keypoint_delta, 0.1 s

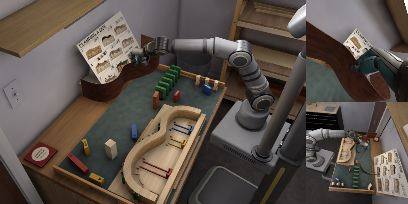R -79 783 1069, -17 97 16, -73 -24 64, 0, tips 15 35 104, 15 46 105, 3 42 104. Base. Camera 1105, 0 69 72, 100 -1 0

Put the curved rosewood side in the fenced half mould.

R510488482496500495491500488t498518492i501484493m500495497 B500500500
